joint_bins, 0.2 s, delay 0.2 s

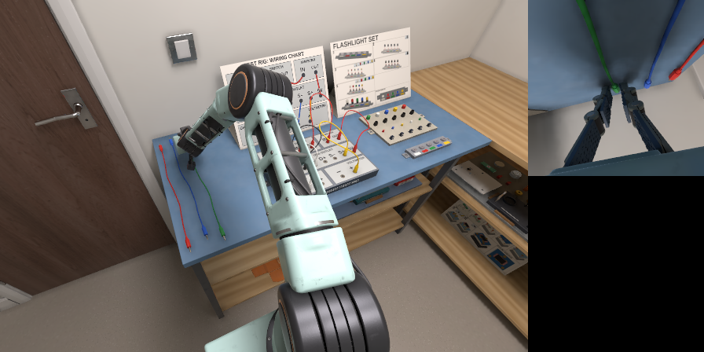R joints 12 67 28 82 -146 26 -53, 817 64 22, 80 1 -60, -2 100 0, 18. Torso joints 370. Base. Camera -9 103 684, 61 -27 -75, -41 -91 0

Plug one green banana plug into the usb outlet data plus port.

128 128 128 128 128 128 128 1 128 128 128 128
